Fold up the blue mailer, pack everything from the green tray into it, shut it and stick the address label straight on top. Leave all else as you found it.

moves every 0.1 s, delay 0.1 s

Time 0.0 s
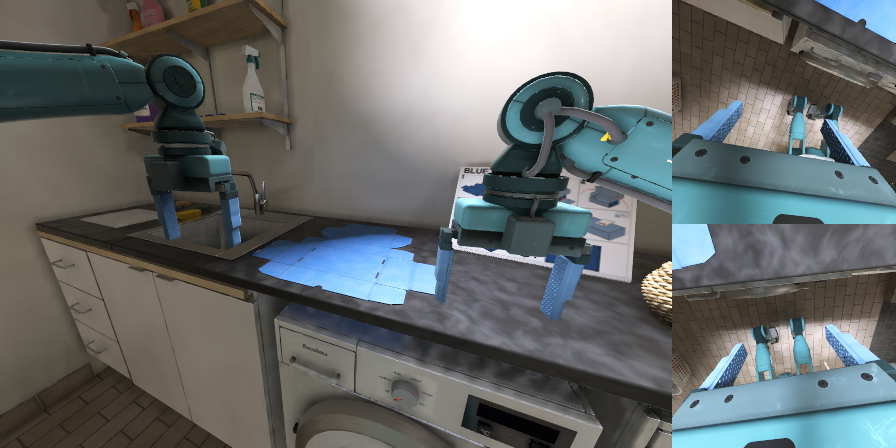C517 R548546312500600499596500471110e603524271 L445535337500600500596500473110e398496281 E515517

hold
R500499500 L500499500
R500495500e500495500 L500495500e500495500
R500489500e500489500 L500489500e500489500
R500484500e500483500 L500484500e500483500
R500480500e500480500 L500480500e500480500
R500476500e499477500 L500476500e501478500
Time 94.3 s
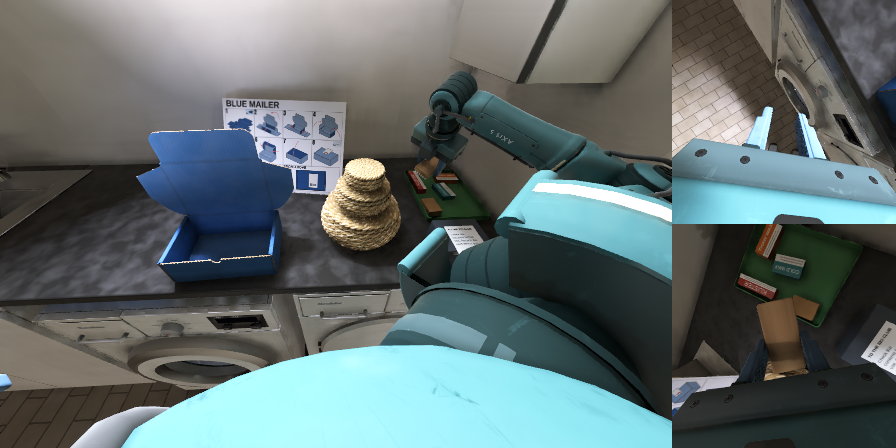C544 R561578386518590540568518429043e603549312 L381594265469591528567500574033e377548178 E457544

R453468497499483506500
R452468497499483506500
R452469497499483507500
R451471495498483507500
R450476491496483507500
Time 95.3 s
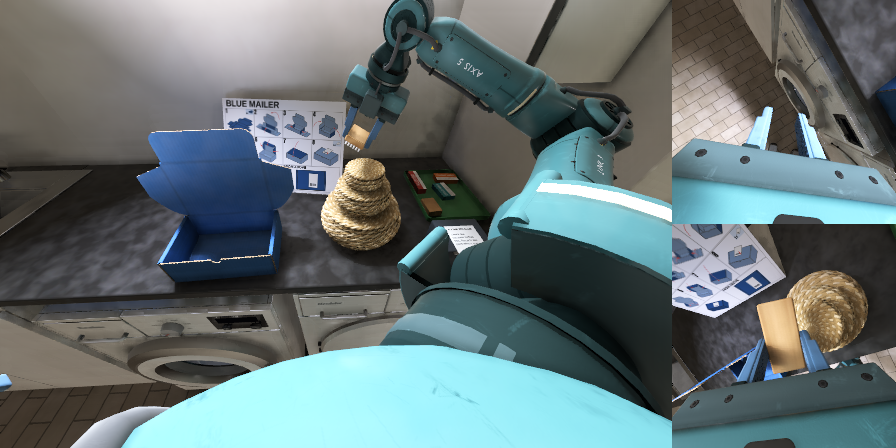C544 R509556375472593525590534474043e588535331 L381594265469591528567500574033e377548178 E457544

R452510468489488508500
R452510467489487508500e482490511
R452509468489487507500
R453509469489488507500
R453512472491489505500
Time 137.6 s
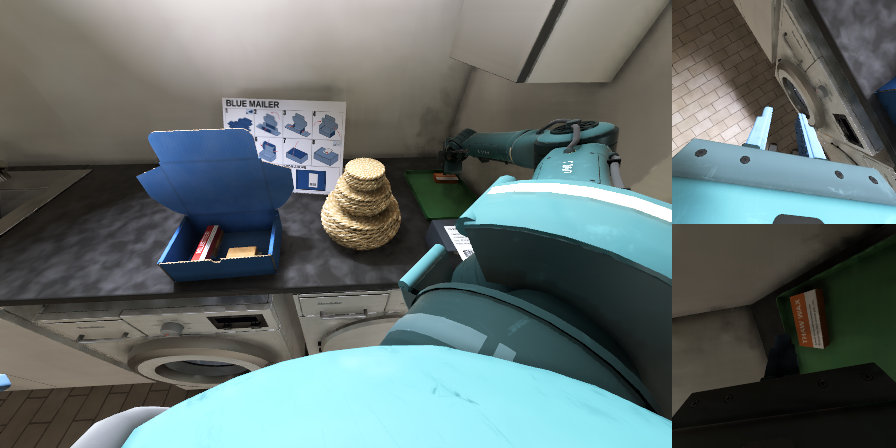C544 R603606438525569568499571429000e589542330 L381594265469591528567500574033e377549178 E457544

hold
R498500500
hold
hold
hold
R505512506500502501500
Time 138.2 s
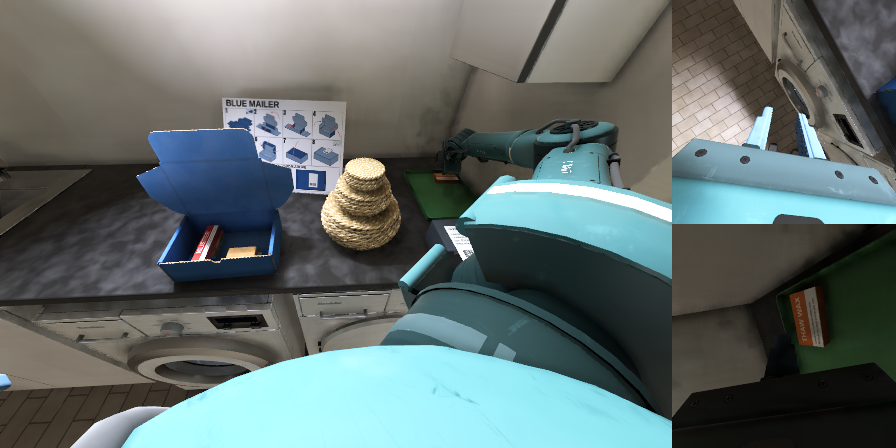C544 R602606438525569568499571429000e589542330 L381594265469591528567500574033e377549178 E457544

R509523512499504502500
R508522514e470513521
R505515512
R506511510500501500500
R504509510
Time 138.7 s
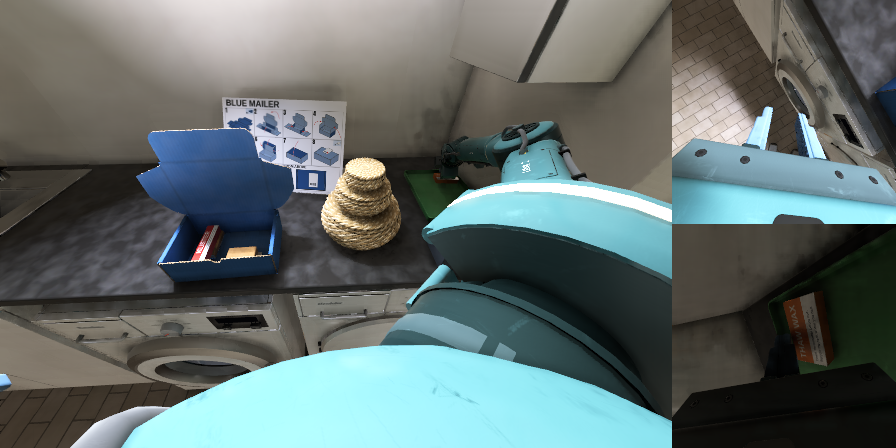C544 R605614443526570567495570429000e579546338 L381594265469591528567500574033e377549178 E457544

R502508505
R501505499
R500501495
R500502493
R499502488
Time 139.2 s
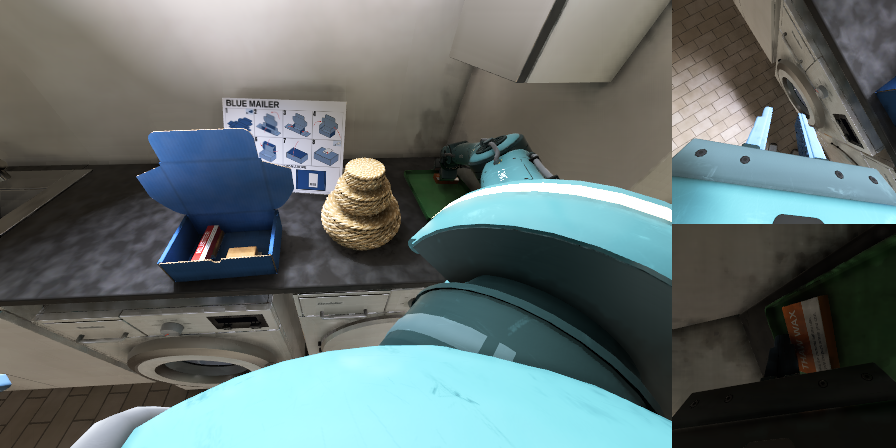C544 R606617444526569567495570429000e574551340 L381594265469591528567500574033e377549178 E457544

R498502480
R497502476
R496501476
R496500477
R497499478
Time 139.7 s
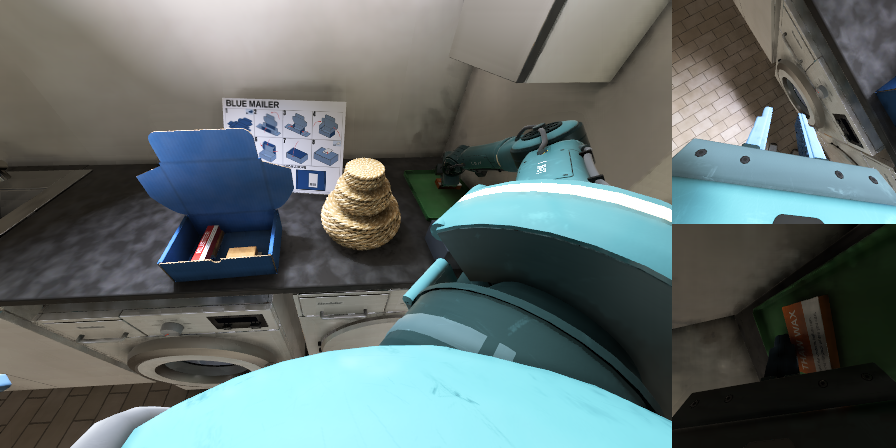C544 R605617435527569567495570429000e586543332 L381594265469591528567500574033e377549178 E457544

R498499478
R498499478501500500500e519497480
R498499478e517497481
R498497479500500500514e515497482 Le500499501
R498486487497500500507
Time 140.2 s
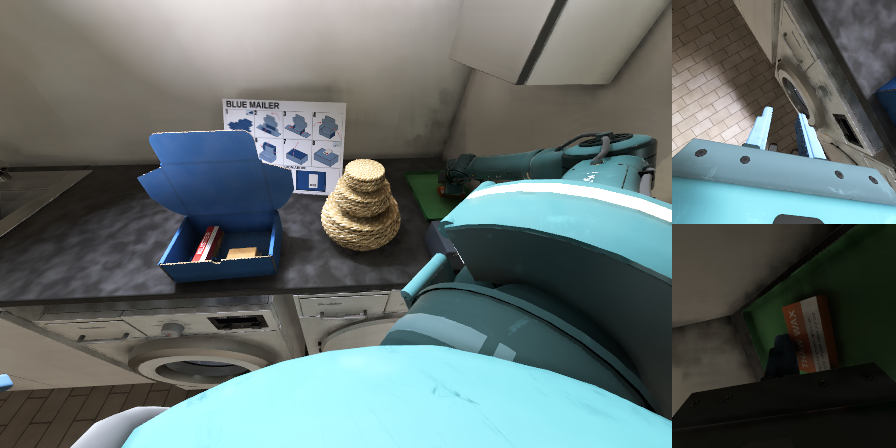C544 R604618423527569567495571429000e597543321 L381595265469591528567500574033e377549178 E457544

R499476495493500500512
R499477498488500500500
R499486495485500499515
R498493494483500499500
R498496493483500499514
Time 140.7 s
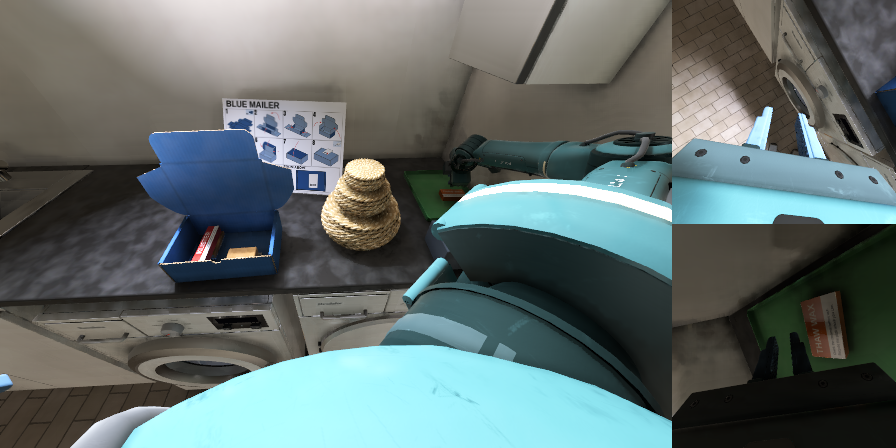C544 R603609419527579556494559419022e600542317 L381595265469591528567500574033e377549178 E457544

R498498493483500499500
R499498493483500499516
R499499493483500499500
R499499493483500499516
R499500492483500499500
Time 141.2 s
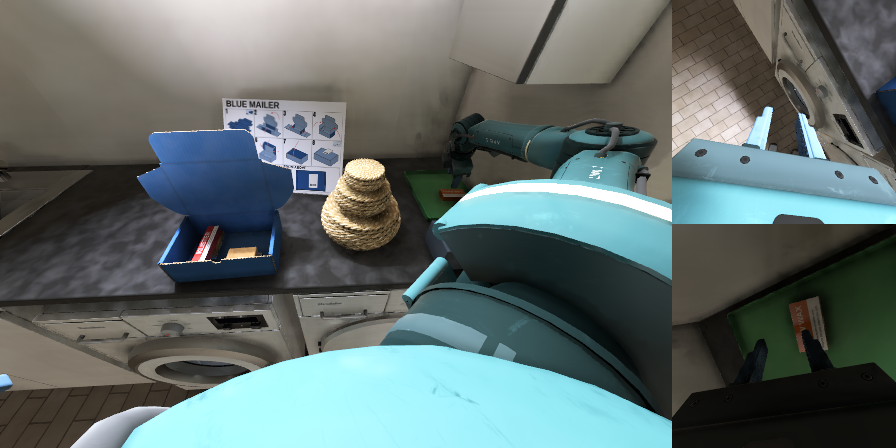C544 R602608415528592529495531405048e594541325 L381595265469591528567500574033e377549178 E457544

R498500492484500499500
R499499495489500499500
hold
R501500500500501500500
hold
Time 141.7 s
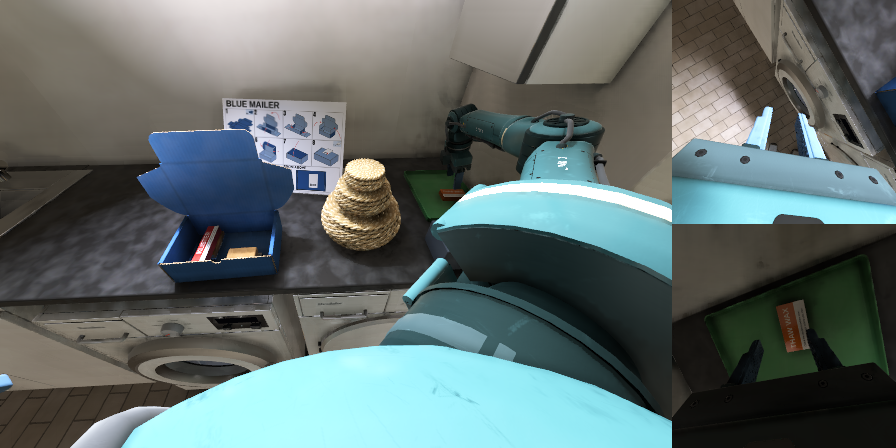C544 R601607412528596508495510401061e585541333 L381595265469591528567500574033e377549178 E457544

hold
hold
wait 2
R501499499
hold
hold
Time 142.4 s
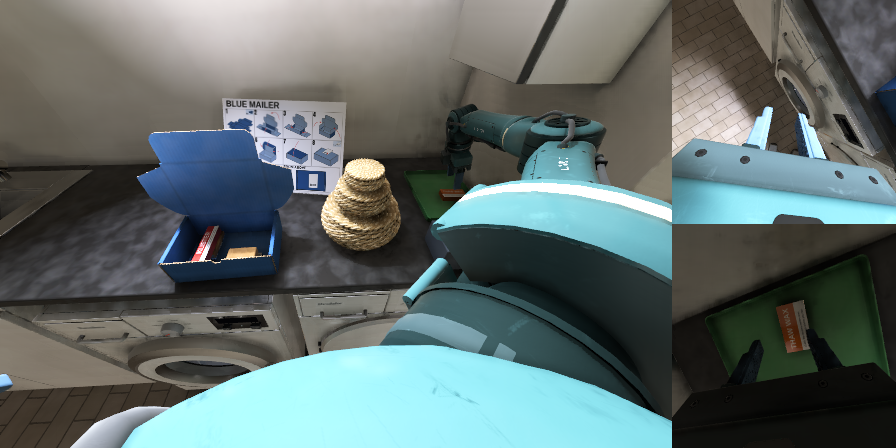C544 R601607412528596508494511401061e586541333 L381595265469591528567500574033e377549178 E457544

hold
R499512495501497500500
R498523490501495500500
R499524491
R499517497
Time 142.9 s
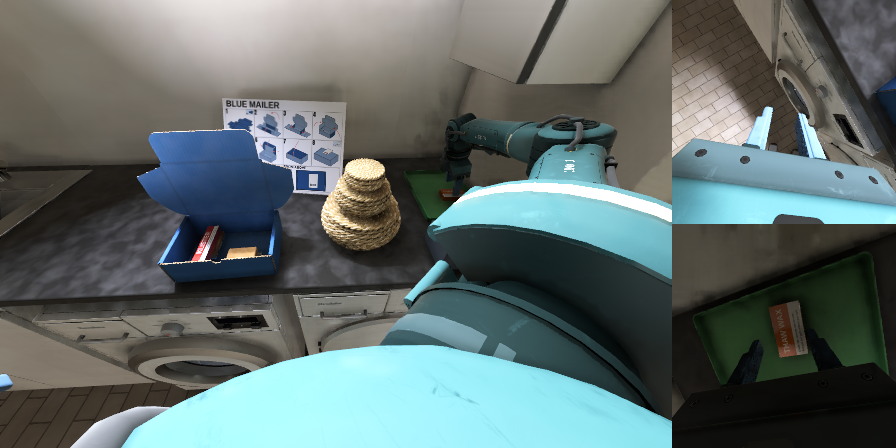C544 R601613409528595510498511401061e588542331 L381595265469591528567500574033e377549178 E457544

R499514500
R500512500
R500508499
hold
hold
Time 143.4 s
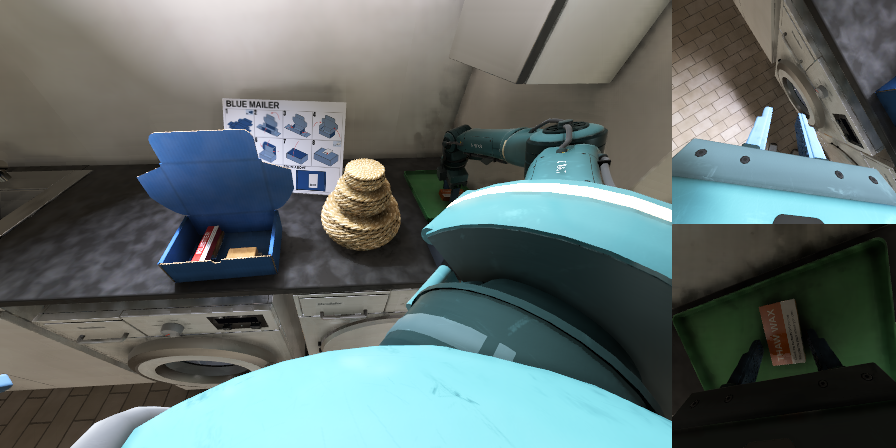C544 R601619409528595511498512401061e587543331 L381595265469591528567500574033e377549178 E457544

R500499500501500500460
R500500500501500500460
R500500500500500500460
R500500500499500500460
R500500500500500500490
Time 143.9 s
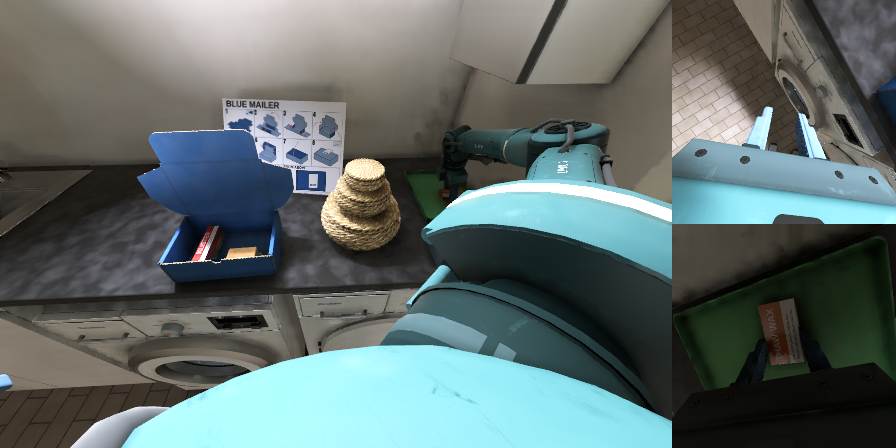C544 R601619409528595511498512401046e588543331 L381595265469591528567500574033e377549178 E457544

R500500500500500500490
R500498500500500500490
R500487501
R500475501
R500470500
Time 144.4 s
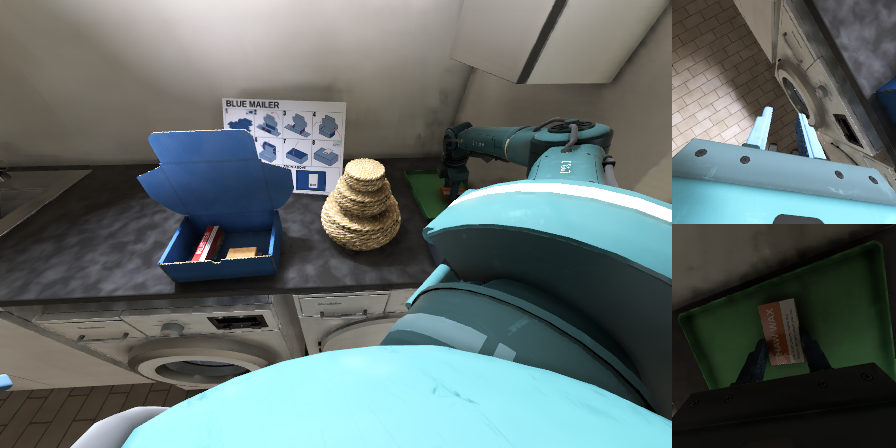C544 R601616409528595511498512401045e588542331 L381595265469591528567500574033e377549178 E457544

R501471499
R501482500
R500493500
hold
hold
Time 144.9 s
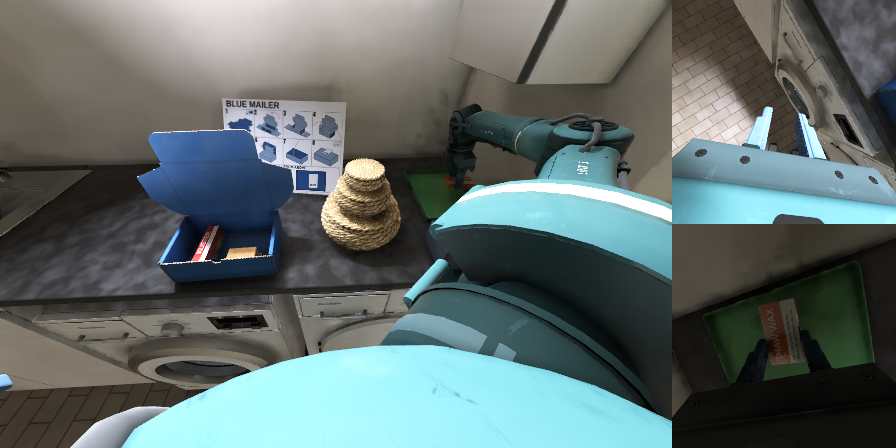C544 R601606409528595511498512401045e591541328 L381595265469591528567500574033e377549178 E457544

R483493491502493497500
R465486481504486494500
R456481475505484492500e521502476
R456481474505484493500e514503482
R456480475504484494500e511503485
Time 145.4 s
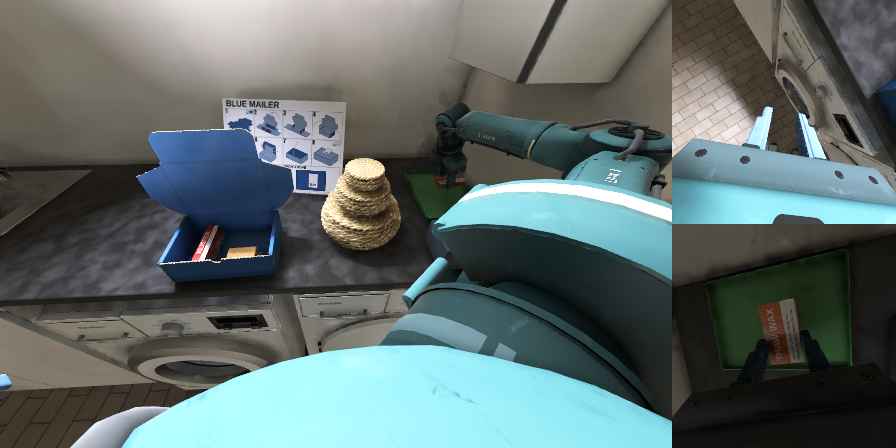C544 R589601403532593520515516402045e597541322 L381594265469591528567500574033e377549178 E457544

R456477475504484496500e509502488
R458472476503484500500
R461467477503484505500
R464462478502485508500
R466460479501485511500
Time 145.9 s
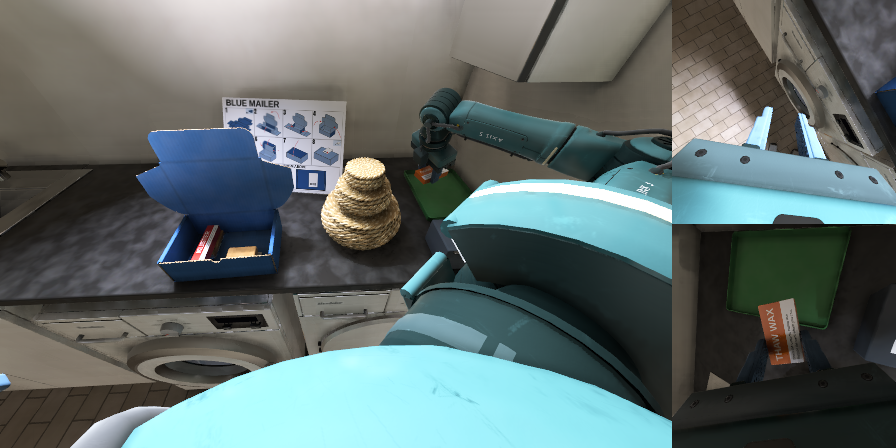C544 R565586390524590537545524414045e602541314 L381594265469591528567500574033e377548178 E457544

R465460479500485512500
R463461478500486513500e501505498
R460464476500486513500e497506503
R457468475500486513500
R455471475499486514500
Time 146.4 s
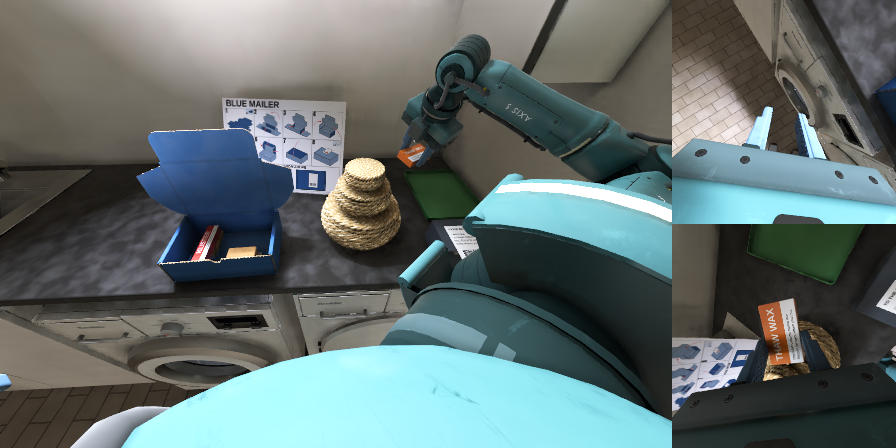C544 R545566378494591541559536428045e603544312 L381594265469591528567500574033e377549178 E457544

R454472474498486514500
R452473474498486514500
R451476473498486513500
R450483474498485511500
R449492476497483509500
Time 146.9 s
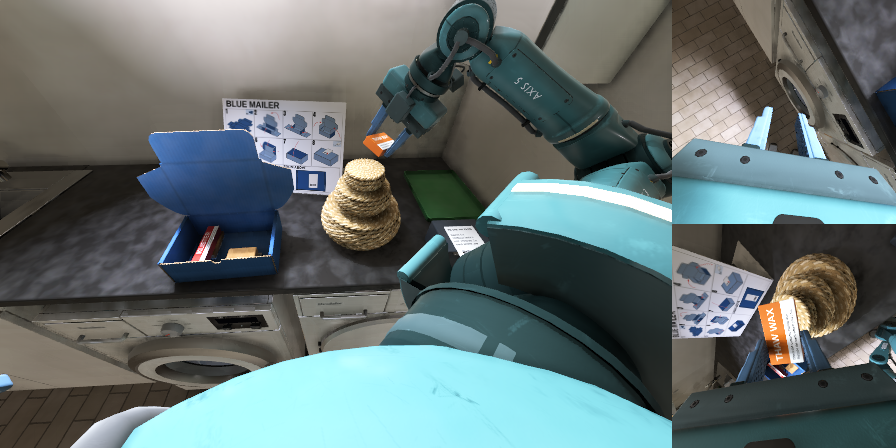C544 R520553365463587534564550442045e600542317 L381595265469591528567500574033e377549178 E457544

R448503478496482505500
R448512479496481503500
R448517481496481501500
R449518482497482500500
R451520484498483498500
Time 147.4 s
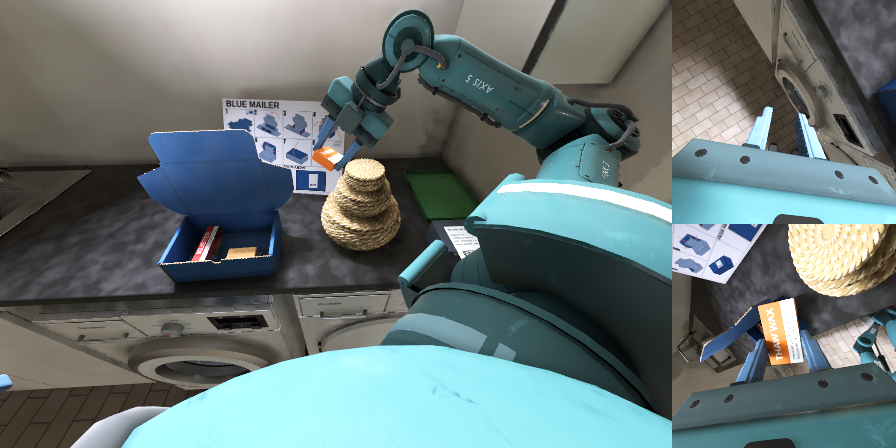C544 R492557355450585513577551462045e590537329 L381595265469591528567500574033e377549178 E457544

R452523488500485497500
R454527493503487494500e457491525
R456530497506489490500
R458531502509492488500
R458534504510493487500
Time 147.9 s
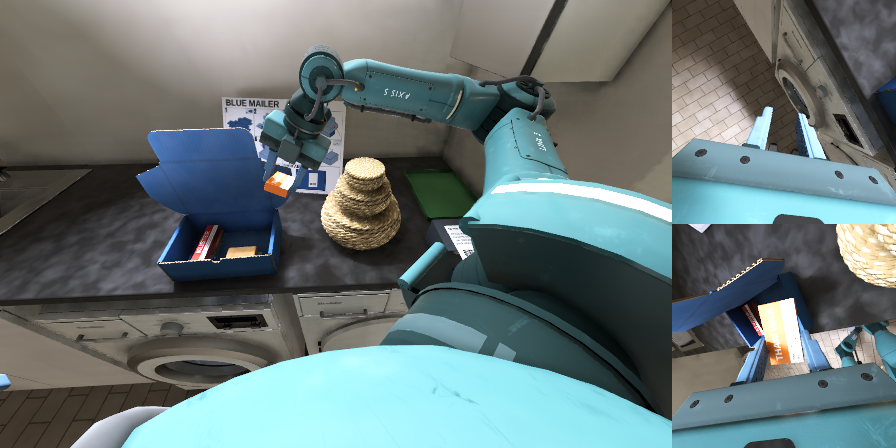C544 R467570350459591505590542485045e568532343 L381594265469591528567500574033e377548178 E457544

R458535505511494487500
R459535505511494486500
R460535505511494486500
R461536505511494487500
R467540505510495489500
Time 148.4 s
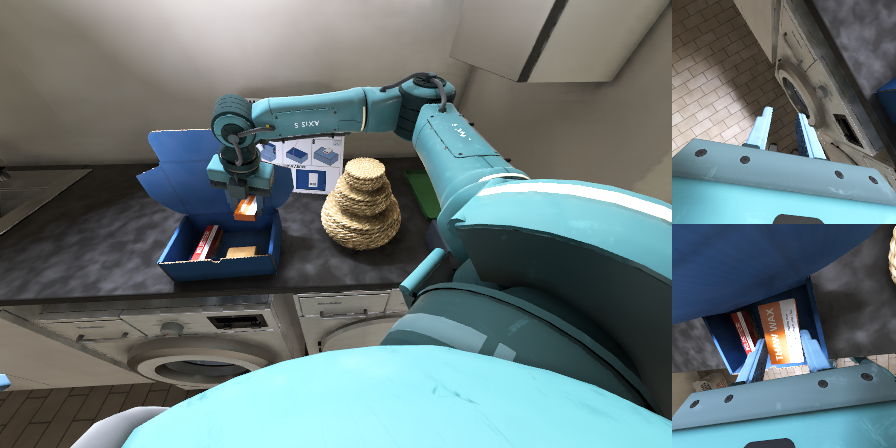C544 R446588352481596519598519502045e535531350 L381594265469591528567500574033e377548178 E457544

R474546504508496491500
R485551503505497495500
R493552502
R499538502e493515498
R501522502
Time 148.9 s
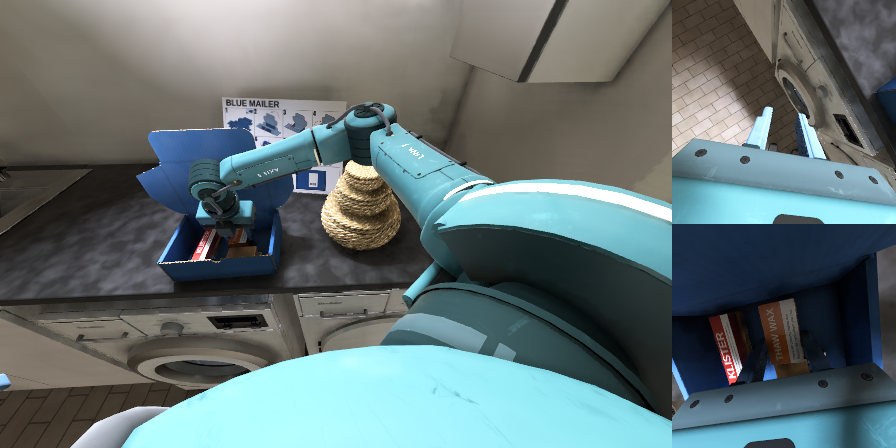C544 R436613354491596527599507509045e515541347 L381594265469591528567500574033e377548178 E457544

R500511501
R501511500500500500514
R500507500500500500512
hold
hold
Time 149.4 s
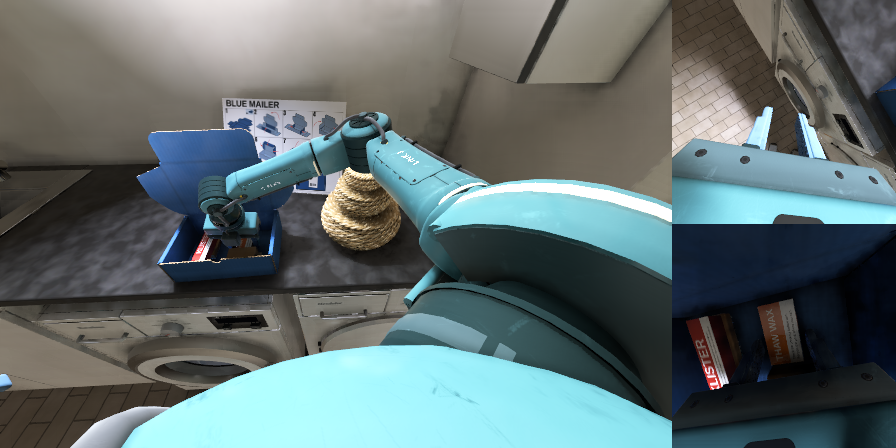C544 R436619354490596527599508509057e514544347 L381594265469591528567500574033e377549178 E457544

R501497500
R501482500
R501463500
R502454499501496500500
R504456497503491499497
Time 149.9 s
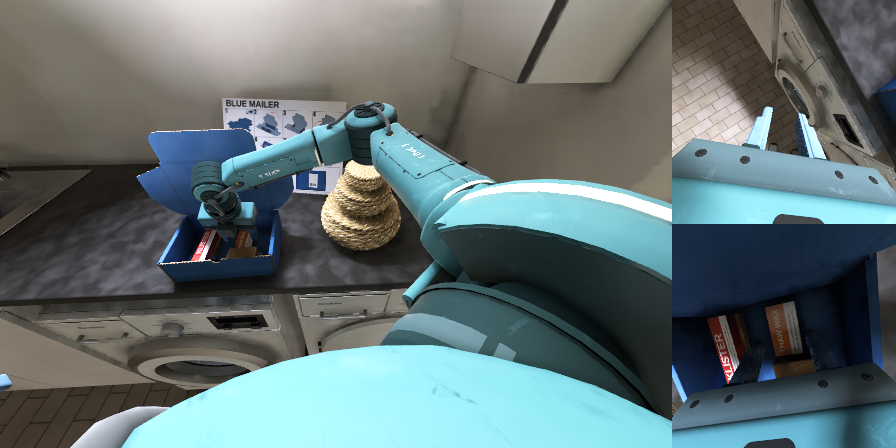C544 R437609354490596527599508509057e515540347 L381594265469591528567500574033e377548178 E457544

R506467496504487500500
R507479494504485500496
R507489494504484500500
R507493494505484500495
R507496494505484500500
